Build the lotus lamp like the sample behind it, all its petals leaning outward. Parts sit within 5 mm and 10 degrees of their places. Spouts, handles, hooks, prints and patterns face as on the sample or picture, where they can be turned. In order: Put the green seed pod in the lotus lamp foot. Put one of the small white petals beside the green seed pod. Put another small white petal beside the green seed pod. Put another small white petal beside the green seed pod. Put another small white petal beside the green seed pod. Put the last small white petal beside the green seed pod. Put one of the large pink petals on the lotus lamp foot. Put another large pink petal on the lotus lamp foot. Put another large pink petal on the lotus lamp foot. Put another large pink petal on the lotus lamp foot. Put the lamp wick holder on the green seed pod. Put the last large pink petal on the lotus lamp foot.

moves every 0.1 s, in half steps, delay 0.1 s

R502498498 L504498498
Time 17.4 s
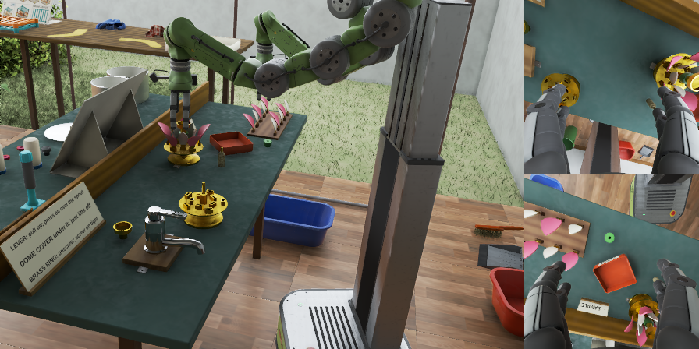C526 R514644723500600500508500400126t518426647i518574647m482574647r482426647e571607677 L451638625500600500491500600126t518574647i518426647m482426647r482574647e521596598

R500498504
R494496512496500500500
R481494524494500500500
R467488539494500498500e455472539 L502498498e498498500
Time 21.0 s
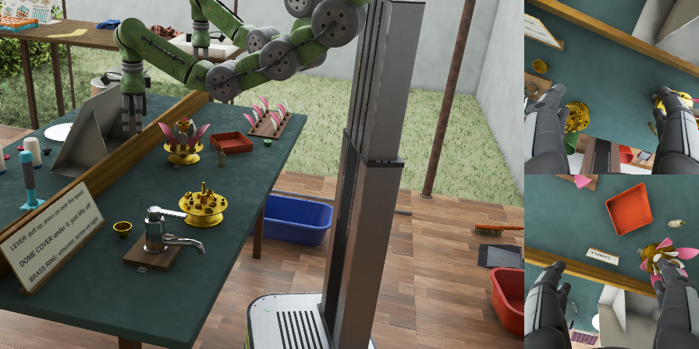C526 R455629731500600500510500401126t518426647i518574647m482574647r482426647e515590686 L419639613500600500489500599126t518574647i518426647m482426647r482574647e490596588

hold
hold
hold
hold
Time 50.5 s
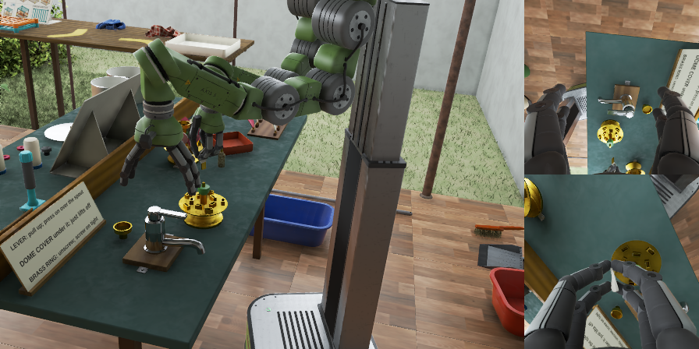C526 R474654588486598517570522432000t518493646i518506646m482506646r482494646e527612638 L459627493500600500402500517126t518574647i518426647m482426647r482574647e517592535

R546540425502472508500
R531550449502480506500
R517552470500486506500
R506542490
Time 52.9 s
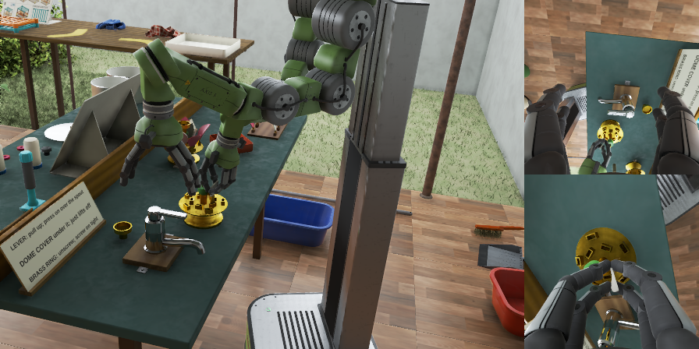C526 R481671574479597514581526447000t518493646i518506646m482506646r482494646e531620633 L459627493500600500402500517126t518574647i518426647m482426647r482574647e517592535

R502508502
R502508502
R502510502i501474484m501472483r501528484
R500510502
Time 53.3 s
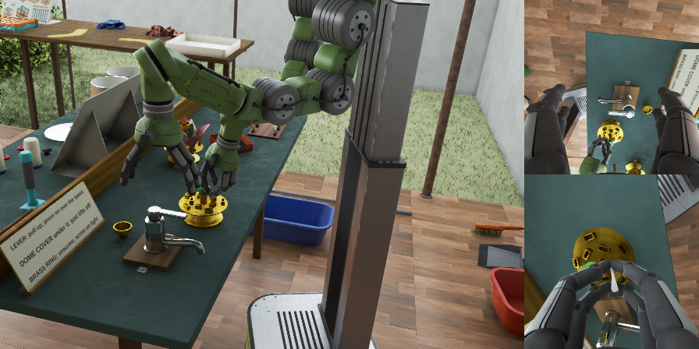C526 R481673574479597513581525446000t518493646i518506646m482506646r482494646e531621633 L459627493500600500402500517126t518574647i518426647m482426647r482574647e517592535

R500508502
hold
hold
R504500502502500504500t500514492i501480488m501478488r501522488
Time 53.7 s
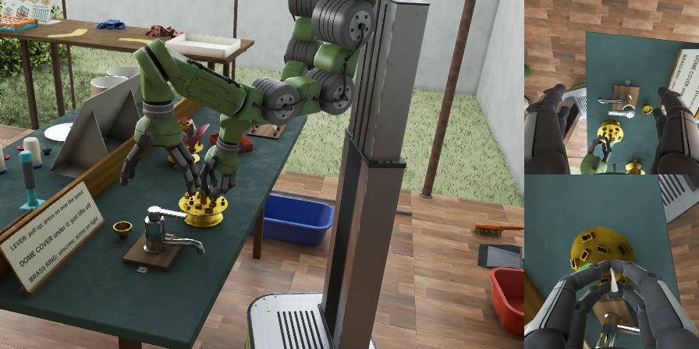C526 R481674573479597513581525446000t518493646i518506646m482506646r482494646e531621633 L459627493500600500402500517126t518574647i518426647m482426647r482574647e517592535

R506500500504500506500t500505498i500493497m500492497r500508497
R504500500504500506500t500499500i500501500m500501500r500499500
Rt500499500i500501500m500501500r500499500
Rt500498500i500501500m500501500r500499500
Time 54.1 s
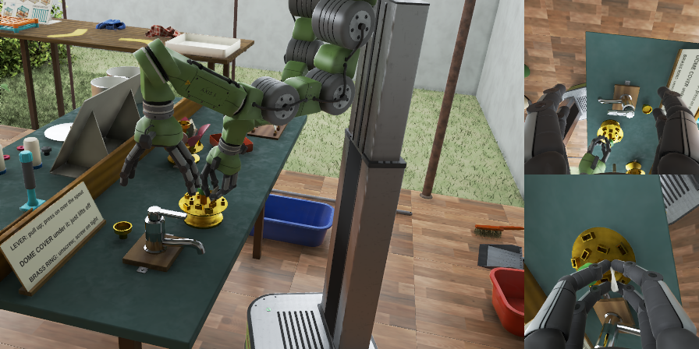C526 R482674573476596515580529447000t519492646i518507646m482508647r482492647e532621632 L459627493500600500402500517126t518574647i518426647m482426647r482574647e517592535

Rt500498500i500502500m500502500r500498500
Rt500494500i500506500m500506500r500493500
Rt500493500i500508500m500508499r500492499
R504496502t500495500
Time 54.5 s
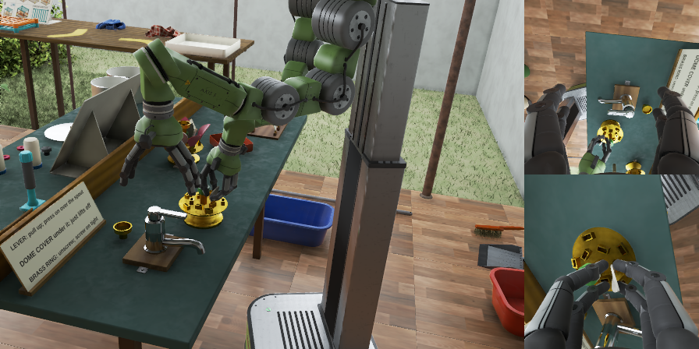C526 R482675573476596516580529447008t519487646i518511646m482512647r482488647e532621632 L459627493500600500402500517126t518574647i518426647m482426647r482574647e517592535

R506488500m500503500r500497500
R510478496
R514466494
R516458498
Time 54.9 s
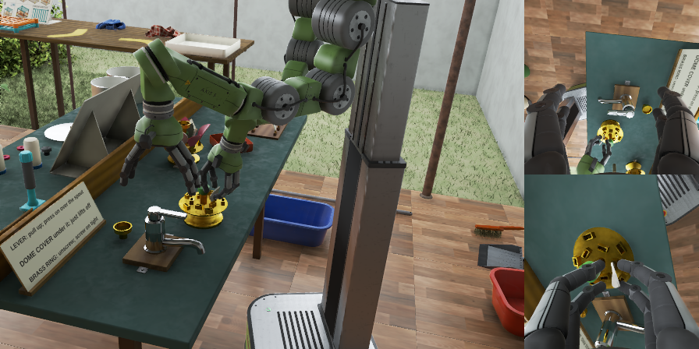C526 R483672572475596516580529447017t519484646i518516647m482516647r482483647e532621632 L459627493500600500402500517126t518574647i518426647m482426647r482574647e517592535

R506456512500498496500
R491460532500498494500
R471466557498498492500
R454474579498496490500
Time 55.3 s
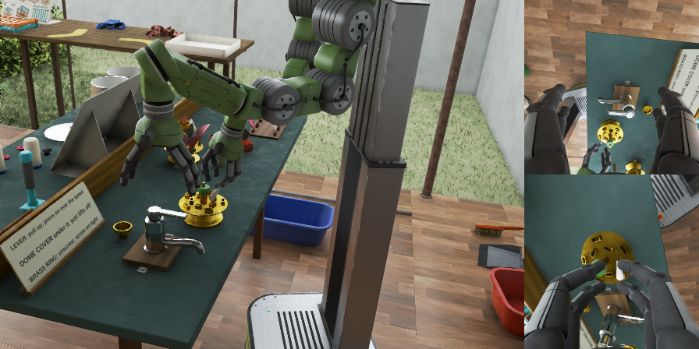C526 R483663576478596515581527448017t519484646i518516647m482516647r482483647e532618633 L459627493500600500402500517126t518574647i518426647m482426647r482574647e517592535

R444480595498494488500
R440486599498496486500
R440490599498496486500
R440494599496496488500
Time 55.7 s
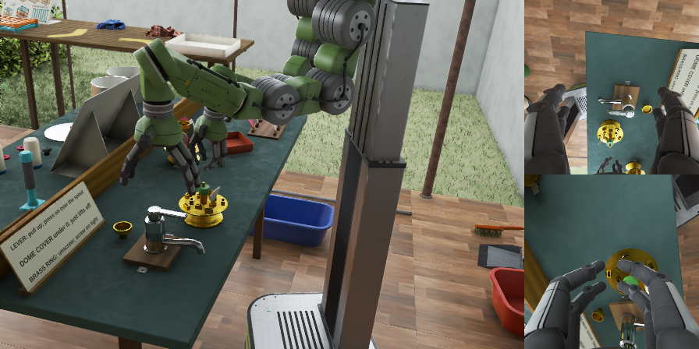C526 R472660595486598512585518450017t519484646i518516647m482516647r482483647e531618642 L459627493500600500402500517126t518574647i518426647m482426647r482574647e517592535

R446496603496494488500
R452496607496494488500
R460496609496494490500
R465498611494496490500
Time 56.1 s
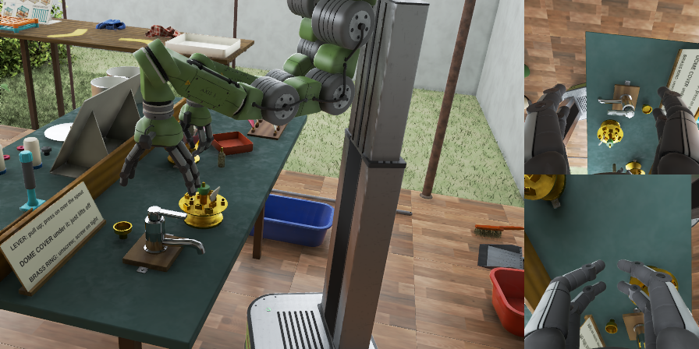C526 R461659616495600507588508453017t519484646i518516647m482516647r482483647e528617650 L459627493500600500402500517126t518574647i518426647m482426647r482574647e517592535

R473500615494496488500
R481502618494494488500
R489502618494494490500
R493502616492494490500
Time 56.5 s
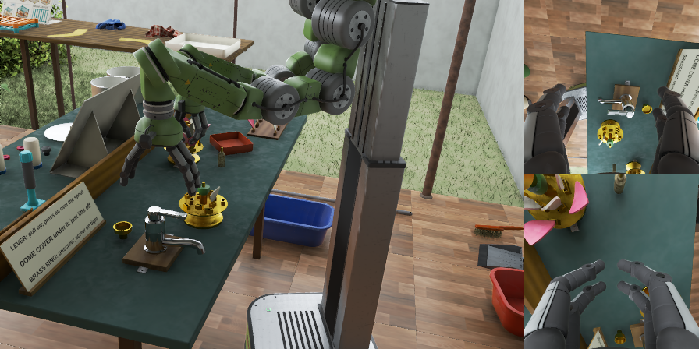C526 R457659639503600502590498456017t519484646i518516647m482516647r482483647e528615656 L459627493500600500402500517126t518574647i518426647m482426647r482574647e517592535

R501504616494496490500
R507504618494496490500
R515506616494494492500
R519506614494494492500
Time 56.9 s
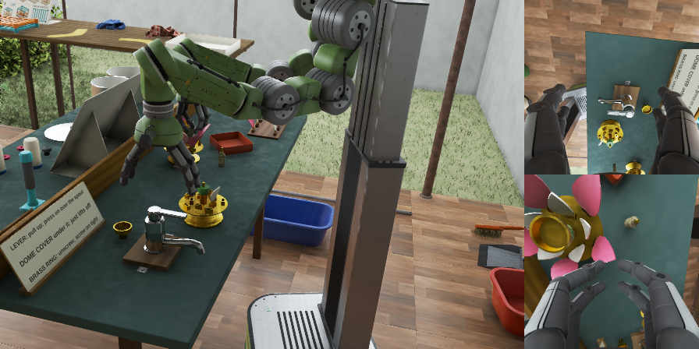C526 R457660663510599496591489460017t519484646i518516647m482516647r482483647e527612662 L459627493500600500402500517126t518574647i518426647m482426647r482574647e517592535

R527506613494494492500
R534506611494494490500
R542508609496494490500
R546508607496494492500
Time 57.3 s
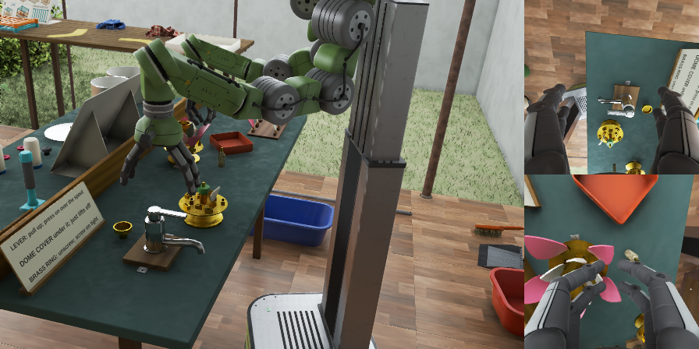C526 R464661685516598491592481464017t519484646i518516647m482516647r482483647e527609667 L459627493500600500402500517126t518574647i518426647m482426647r482574647e517592535

R554508603496496492500
R558508599498494492500
R564510595498494492500
R568510594500494494500
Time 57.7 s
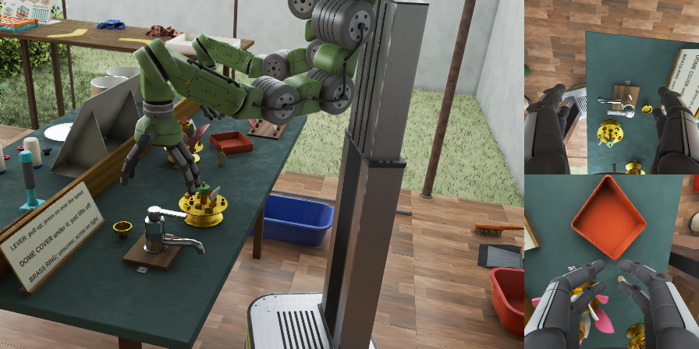C526 R475663706522597488592476469017t519484646i518516647m482516647r482483647e527606673 L459627493500600500402500517126t518574647i518426647m482426647r482574647e517592535

R574510590500494494500
R576510586500494494500
R580510582502494492500
R582512582502494492500
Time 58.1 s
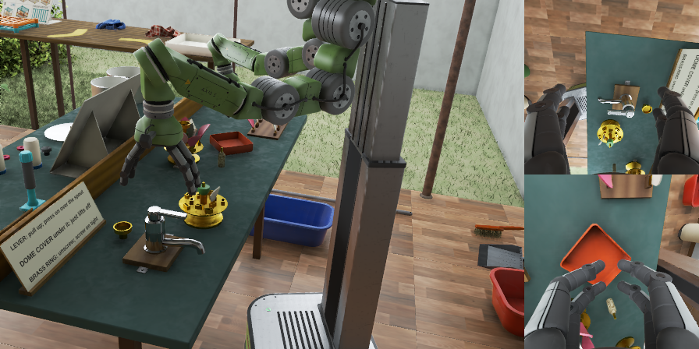C526 R491666724526596487592472472017t519484646i518516647m482516647r482483647e530604677 L459627493500600500402500517126t518574647i518426647m482426647r482574647e517592535

R582514578502494494500
R582518578502496494500
R584522576504496494500
R584526572504496494500
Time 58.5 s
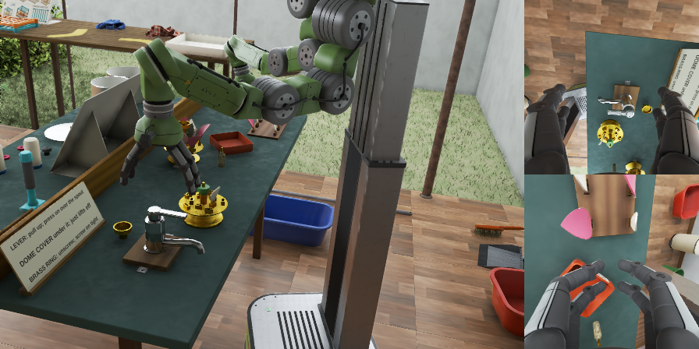C526 R508669740530595488591468475017t519484646i518516647m482516647r482483647e532604682 L459627493500600500402500517126t518574647i518426647m482426647r482574647e517592535

R579534562504496496500
R569540550504496496500
R553544529
R540544513
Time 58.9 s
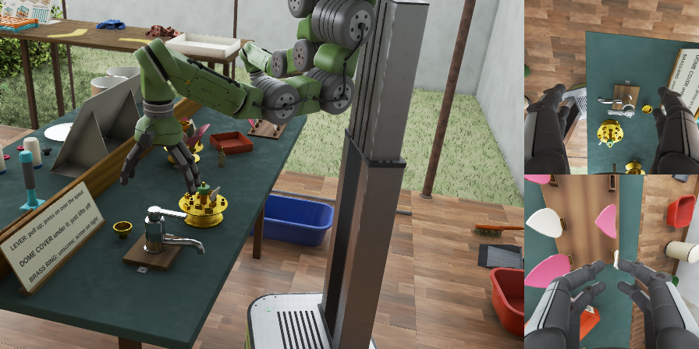C526 R524676751533594490591466477017t519484646i518516647m482516647r482483647e535607687 L459627493500600500402500517126t518574647i518426647m482426647r482574647e517592535

R524538503
R516528498
R510518498
R508514498
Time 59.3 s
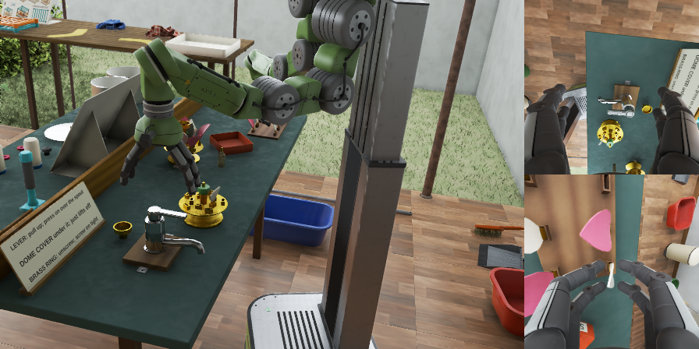C526 R529683751533594491591466477017t519484646i518516647m482516647r482483647e536611687 L459627493500600500402500517126t518574647i518426647m482426647r482574647e517592535

R504506498
hold
hold
R502500500
Rt500502500i500497500m500497500r500503500e500494500
